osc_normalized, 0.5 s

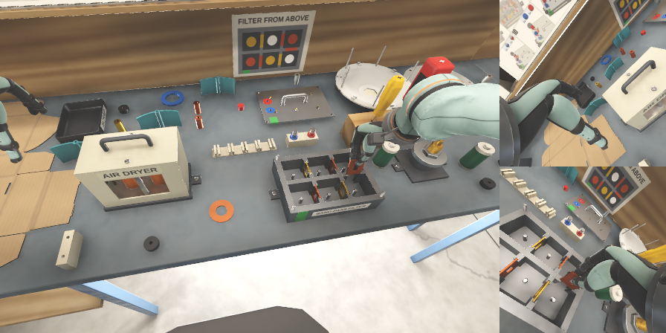R 421 -315 932, -21 7 -98, 98 -6 -21, 0, tips 13 33 104, 20 44 106, 5 46 105. L 459 260 1076, 0 0 -100, -100 1 0, 81, tips 13 10 103, 18 -89 104, 3 -90 105. Base. Head -10 46. Camera 142 -14 1349, 58 -13 -81, -18 -98 3

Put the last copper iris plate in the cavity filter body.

[-0.036, 0.018, -0.009, -0.061, -0.206, -0.034, 1.00, 0.000, 0.000, 0.000, 0.000, 0.000, 0.000, 0.000, 0.000, 0.000, 0.000, 0.000, 0.000, 0.000, 0.000, 0.000, -1.00, 0.000, 0.000, 0.000, 0.000, 0.000, 0.000, 0.000, 0.000, 0.000, 0.000, 0.000, 0.000, 0.000, 0.000]
